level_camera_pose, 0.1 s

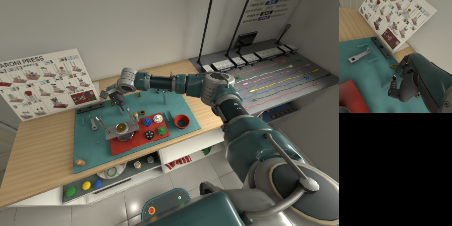R -272 528 423, -15 98 -10, -77 -5 64, 12, tips 17 28 106, 17 66 107, 6 43 74, -10 40 66, -22 39 59. Base. Camera 643, 0 83 56, 100 0 0
R432632356485598490423495564012t500500500i500500500m500500500r500500500l500500500 B500500500

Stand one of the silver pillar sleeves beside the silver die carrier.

R432637356485598491423495564011t499500500i500498500
